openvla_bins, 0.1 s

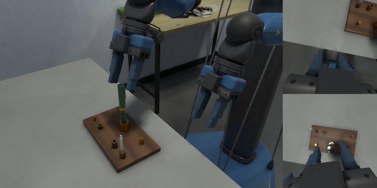R -49 -31 607, -25 95 21, -78 -32 54, 50. L 156 60 589, -31 90 30, -56 -43 70, 36. Base. Camera 473, -3 -84 -54

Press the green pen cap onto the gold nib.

132 114 125 128 128 128 245 128 128 128 128 128 128 98 128 128 128
